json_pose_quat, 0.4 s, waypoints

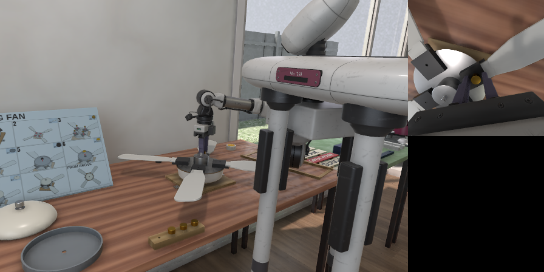R 602 142 105, 1 0 -100, 68 -73 0, 28. Base. Camera -510 637 490, 88 -39 -25, -40 -92 4
{"arm": {"position": [0.602, 0.142, 0.105], "rotation": [0.001, -0.930, -0.368, -0.004], "gripper": 0.028}, "base": [0.000, 0.000, 0.000]}

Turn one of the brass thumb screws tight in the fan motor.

{"arm": {"position": [0.602, 0.142, 0.104], "rotation": [0.002, -0.863, -0.506, -0.004]}}
